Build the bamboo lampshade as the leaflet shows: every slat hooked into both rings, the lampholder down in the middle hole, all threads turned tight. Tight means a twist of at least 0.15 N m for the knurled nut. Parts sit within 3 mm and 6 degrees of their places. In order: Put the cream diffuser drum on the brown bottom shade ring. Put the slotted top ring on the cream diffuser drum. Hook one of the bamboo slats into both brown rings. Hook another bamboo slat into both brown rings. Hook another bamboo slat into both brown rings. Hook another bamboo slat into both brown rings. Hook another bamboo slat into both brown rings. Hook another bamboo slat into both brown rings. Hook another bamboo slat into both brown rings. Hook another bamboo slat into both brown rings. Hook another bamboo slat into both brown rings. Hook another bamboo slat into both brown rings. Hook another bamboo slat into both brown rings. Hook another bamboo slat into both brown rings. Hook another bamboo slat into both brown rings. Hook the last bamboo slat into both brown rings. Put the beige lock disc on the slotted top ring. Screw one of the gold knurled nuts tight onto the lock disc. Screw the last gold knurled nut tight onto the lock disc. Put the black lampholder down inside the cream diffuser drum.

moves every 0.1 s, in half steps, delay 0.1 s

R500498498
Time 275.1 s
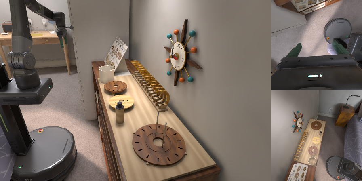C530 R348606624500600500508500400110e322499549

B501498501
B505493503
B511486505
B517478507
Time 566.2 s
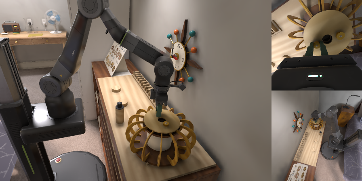C530 R532623410500600500478500402022e461511436

R498500500500604500500
R498500502500604500500
R498500502500604500500
R498500502500604500500
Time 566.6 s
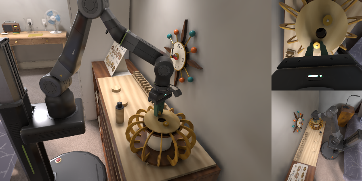C530 R532623410500600500422500438022e461511436

R498500500500582500500
R498500500500542500500
hold
hold
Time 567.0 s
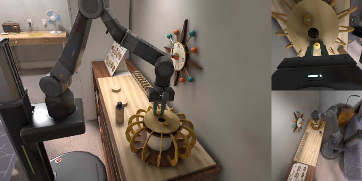C530 R532623410500600500401500488024e461511436

R498498502500502500513
hold
hold
hold
R498496502
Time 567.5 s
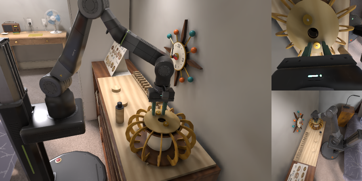C530 R532623410500600500401500490036e461511436

R498480502
R496464501500500500506
R491454504
R484456511
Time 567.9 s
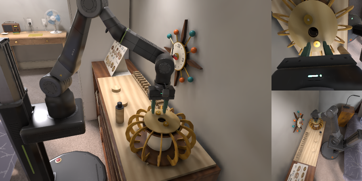C530 R532619410500600500401500490042e459510436

R462468527
R438480545
R417486559
R405490566
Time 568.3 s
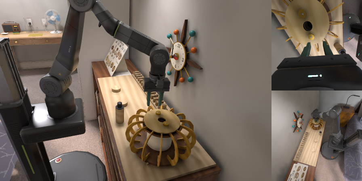C530 R524612415500600500401500490042e449504439

R398498569
R397504567
R400514561
R405522554
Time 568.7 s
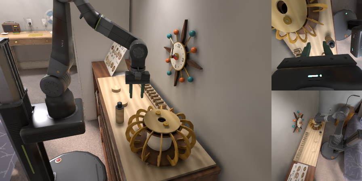C530 R501612431500600499401500490042e426496445

R422526543
R441530531
R463536519
R480540510
